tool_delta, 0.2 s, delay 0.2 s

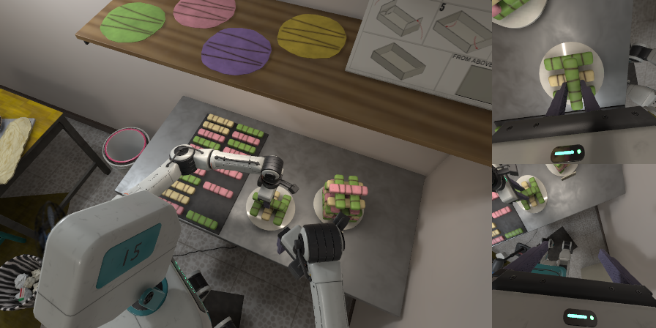R 108 763 141, 0 100 0, 60 0 -80, 128. L 55 1087 467, -1 100 -1, -41 -1 -91, 32. Base. Camera 1175, -3 86 50, 100 3 0

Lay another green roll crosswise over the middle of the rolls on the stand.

R500500500500500500500 L507495512501501500499 B500500500
